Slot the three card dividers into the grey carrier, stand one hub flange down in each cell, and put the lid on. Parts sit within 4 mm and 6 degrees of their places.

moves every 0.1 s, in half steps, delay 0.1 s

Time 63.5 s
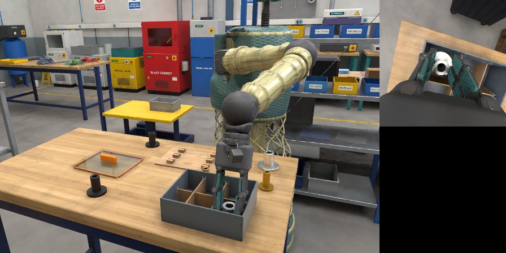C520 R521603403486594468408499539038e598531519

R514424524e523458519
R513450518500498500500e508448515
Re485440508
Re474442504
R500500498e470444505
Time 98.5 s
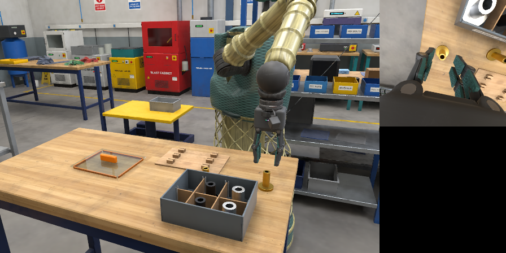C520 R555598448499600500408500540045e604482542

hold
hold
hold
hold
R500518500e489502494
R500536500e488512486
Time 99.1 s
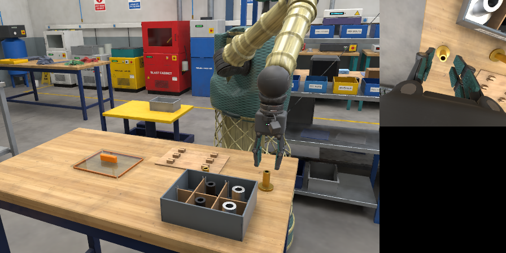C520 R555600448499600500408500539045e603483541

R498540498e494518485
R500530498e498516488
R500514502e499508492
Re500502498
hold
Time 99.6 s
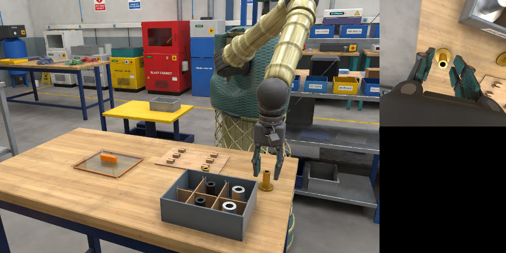C520 R555607448500600500408500539045e602486539

hold
R500500500500500500460
R500500500500500500460
R500500500500500500460
R502500500500500500473
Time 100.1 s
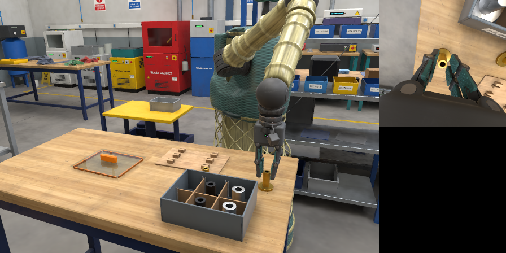C520 R555607448500600500408500539017e602486539

hold
hold
R500498502
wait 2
R500478500
R500452500
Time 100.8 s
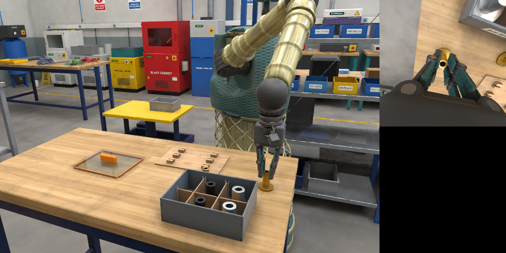C520 R555607448500600500408500539017e602485540

R500422502
R496404499
R476408488
R452426475
R424454463e438490475
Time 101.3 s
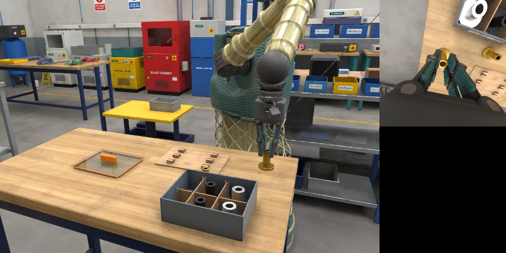C520 R551585446499600500408500539017e599478544

R408476457
R400488455
R402494454
R404496454
R406498456e421528459
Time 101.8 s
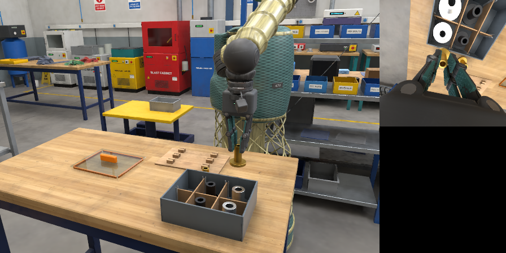C520 R526580434500600501408500539017e579482532

R408500457e420528464
R411504461e424534465
R419506462e428538468
R426508465e433540472
R433512470e440540475
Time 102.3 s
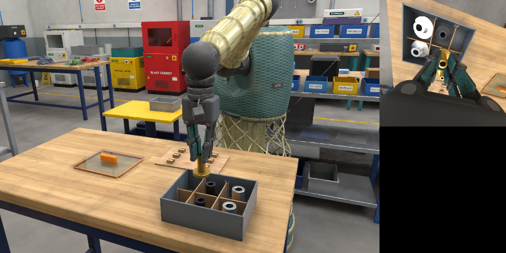C520 R501582423500600501408500539017e557493522

R444518476e448536480
R465520485
R483520493
hold
R502498502
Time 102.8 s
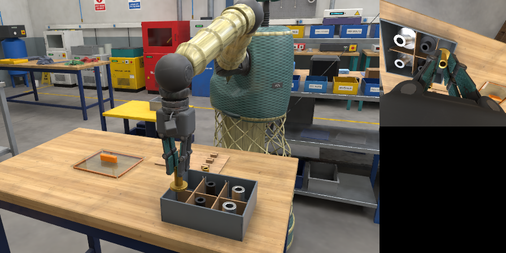C520 R490587417500600500408500539017e549500518

hold
R500498502
hold
hold
hold
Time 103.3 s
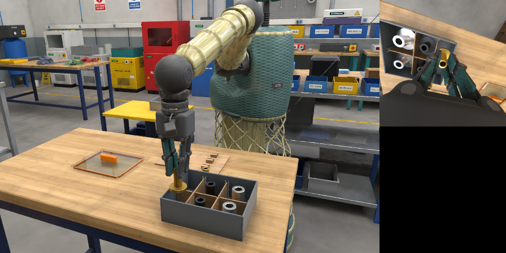C520 R490587417500600500408500539017e549500518

hold
hold
R502496502
hold
hold
R502496502
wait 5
R501516504500498500500
R499538504
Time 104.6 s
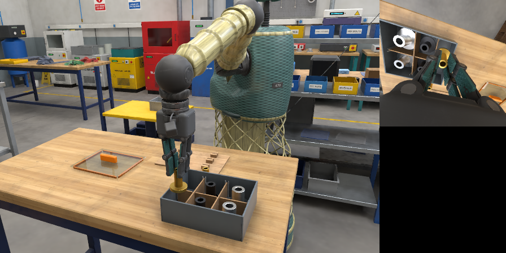C520 R490589418500600500408500539017e549500518

R498556502
R500560500
R502552502
R503540504
R501526504e495510497
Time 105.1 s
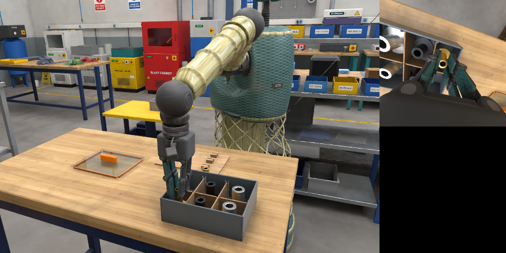C520 R490604418500600500408500539017e550507515

R500518502e496506499
Re498504498
hold
R502498502
hold
R502500502500500500510
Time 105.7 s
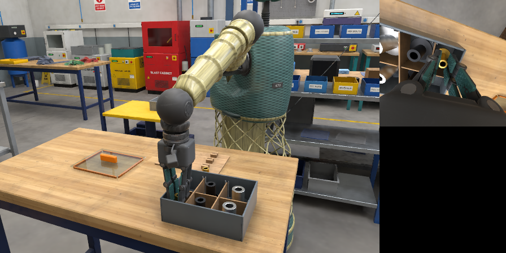C520 R490606418500600500408500539017e549508515

R502500502500500502504
hold
R498500502500500500500
hold
hold
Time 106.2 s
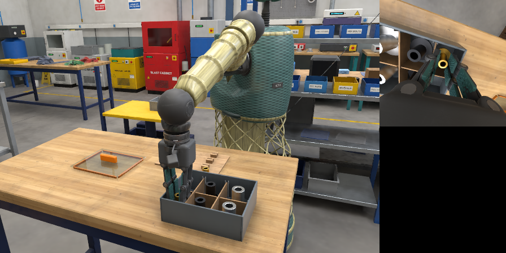C520 R490607418499600500408499539021e549508515

hold
hold
R500480500
R502458502500500500524
R508432511494500501500
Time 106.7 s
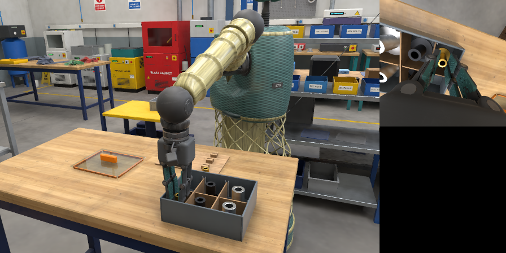C520 R490602418499600500408499539023e550506516

R514422522488500504500e529422534
R524436539479500505500
R531462554471500507500
R537478569471500507500
R543488580477500506500
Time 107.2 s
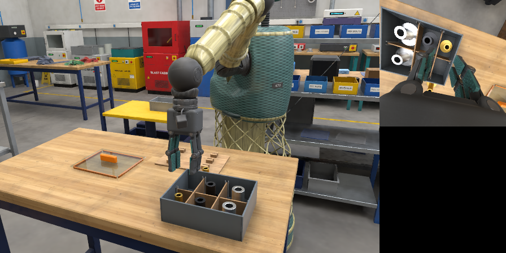C520 R496589430495598479408504538045e562480530

R546496588494500503500
R546502588516500498500
R542512575527500494500e534496511
R533522560531502493500e523512494
R523532547529500493500e514524484
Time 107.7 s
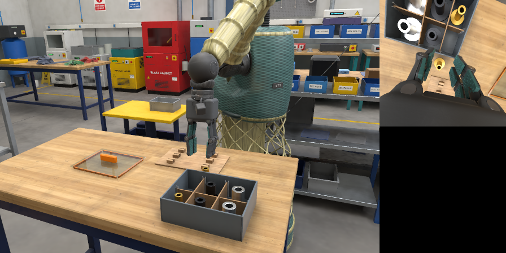C520 R508591451497599489408502539045e573471539

R518538536523500494500
R511536521514500496500
R503528508
R501514504
R500504500502500500500
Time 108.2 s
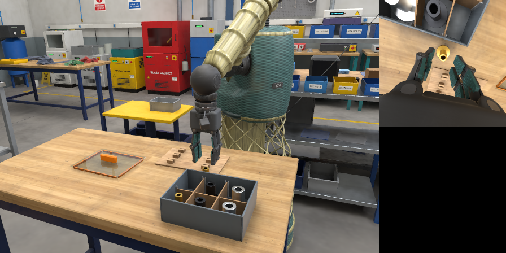C520 R510599457500600500408500539045e574476535

R502498500
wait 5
R500500500
hold
R500500500
hold
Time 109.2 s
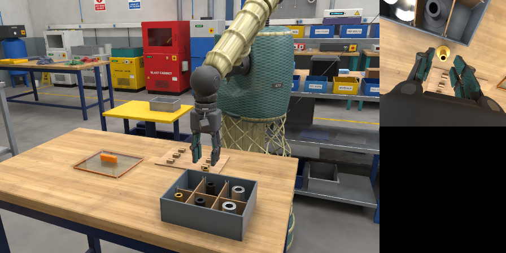C520 R510599456500600500408500539045e574476535

hold
R498518500
R498536500
R498540500
R500532500
R500514502
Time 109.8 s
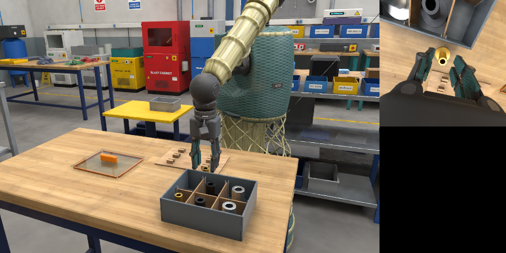C520 R509606456500600501408500539045e573480532

hold
hold
hold
R502500500500500500460
R502500500500500500460
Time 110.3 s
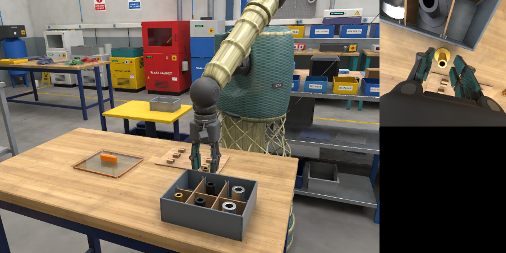C520 R509607456500600500408500539045e573480532

R500498502500500500460
R500498502500500500468
hold
hold
hold
hold
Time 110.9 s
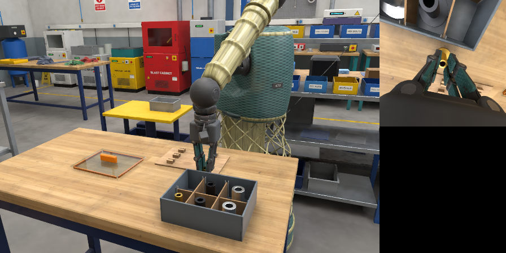C520 R510607456500600500408500539016e573480532

R500478500
R500454500
R502426502e504464526
R500406500
R492402485
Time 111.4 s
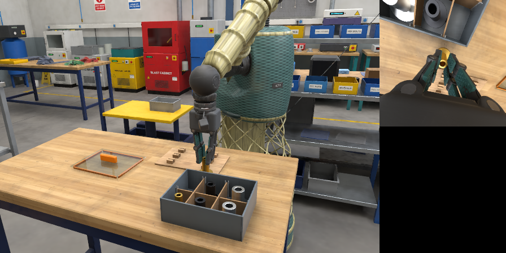C520 R509593456500600500408500539016e574473537

R481414467
R467448442
R454482426e448536463
R457512432e447544460
R468526448e462542465
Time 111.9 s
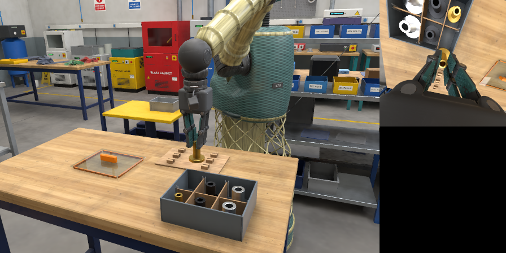C520 R500582441500600501408500539016e565479532

R486528472e478530475
R497524490e492516487
R500514500e499506496
Re500502500
hold
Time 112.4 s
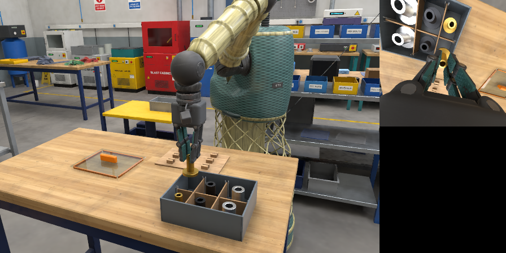C520 R498587437500600500408500539016e562483528

hold
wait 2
R502518502500502500500
R502538502
R500554500
R500560500
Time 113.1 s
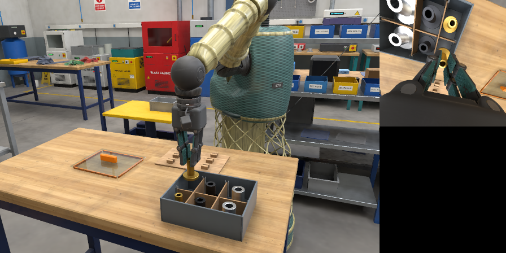C520 R498593437500600500408500539016e562487526

R500552502e492522487
R500540502e493516491
R502526502e497512492
R502516502e499510494
R502508502e499506496
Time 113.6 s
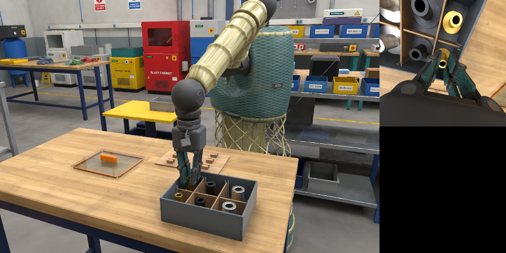C520 R498605437500600500408500539016e561492523

Re500502498
hold
hold
R500500502500500500510
R500500502500500500505
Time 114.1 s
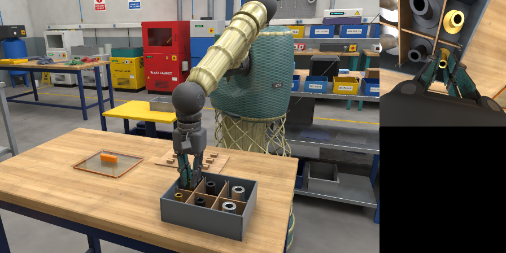C520 R498606437500600500408500539019e561492523

hold
hold
R500498500
hold
hold
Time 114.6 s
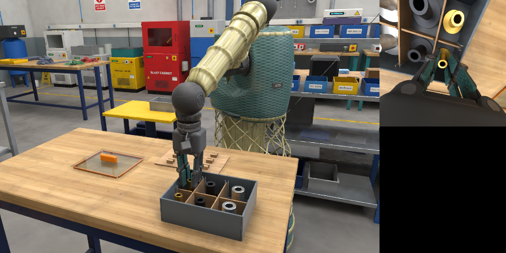C520 R498606437500600501408500539021e561492523

hold
hold
hold
R500496502
R500480502
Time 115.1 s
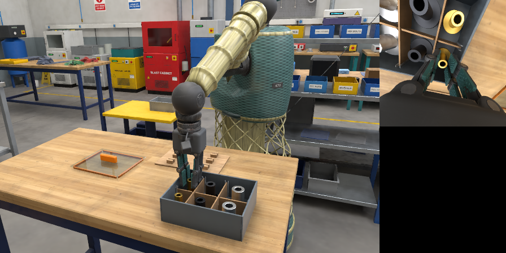C520 R498606437500600501408500539021e561492523

R498460502
R491440509496508501500
R477430520492516499522e494448529
R453442539485530496500
R432462555479544495500
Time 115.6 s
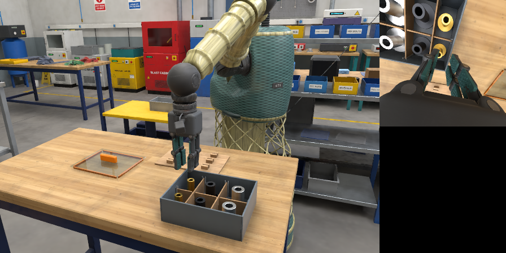C520 R492592442501600494414504551044e560481529

R422480560477550497500
R420488561478550501500
R423492562481550505500e484462529
R421494565483550507500e489470524
R419496565487550508500
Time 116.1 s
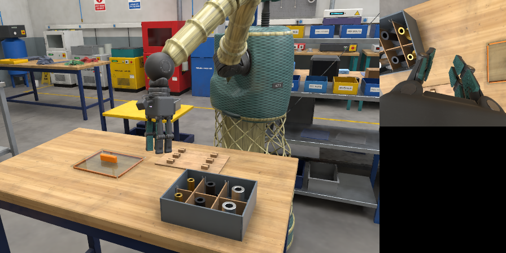C520 R470589459492596475447517583043e555469537

R419498565491552509500
R421500563498552512500
R421500563504552512500
R423502564507552509500e530562457
R423506564513552508500e519574451
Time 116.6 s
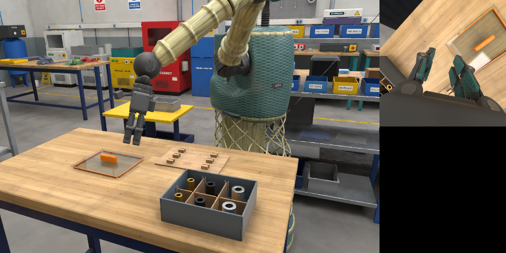C520 R448588477472594482491516598043e560477532

R423510562515550506500
R428516560517548504500
R437522554516542502500
R446530545512536500500
R459538537510528500500
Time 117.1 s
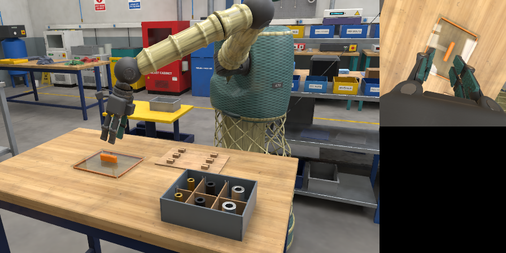C520 R429594492468594508533503594043e556499519

R472542527506520501500
R486536512504512501500
R497526505e489512496
R500512502500500500500e494500501
hold
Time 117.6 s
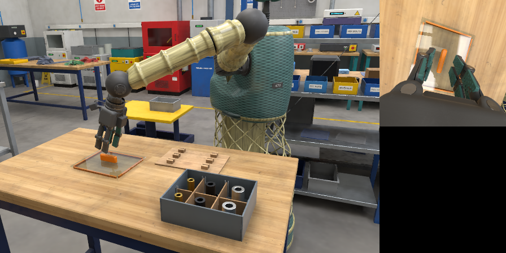C520 R425602496469594515543500590043e552507516

hold
hold
hold
R502512502
R502526502
R500536502
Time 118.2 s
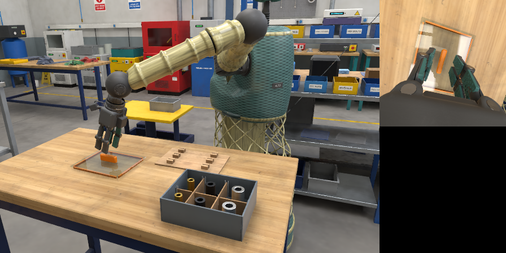C520 R425604496469594515542500591043e552509515

R500538502
R502532502
R502520502
R502508502
hold
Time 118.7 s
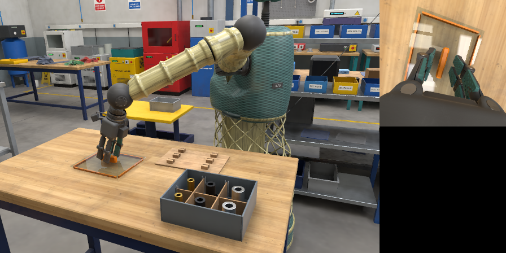C520 R425613496469594515543500591043e551513514

hold
R502498500500500500460
R502498500500500500460
R500498500500500500460
R500498502500500500475
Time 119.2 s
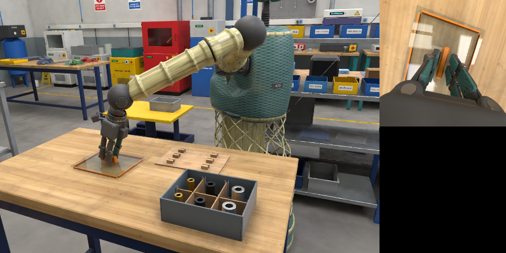C520 R425613496469594515542500591013e551513514

hold
hold
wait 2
R502478500
R502454500e505472509
R500426502
